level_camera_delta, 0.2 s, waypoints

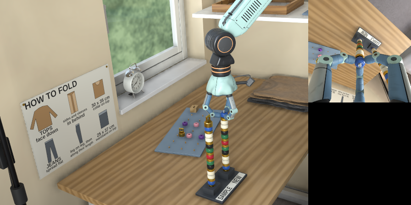R 164 584 1170, 0 100 0, -55 0 -84, 18, tips 0 -19 132, 17 10 132, -11 7 132. Base. Camera 817, -4 40 92, 99 10 0

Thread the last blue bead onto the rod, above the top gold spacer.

R500500500500500500485t500503498i496498498m503499498 B500500500
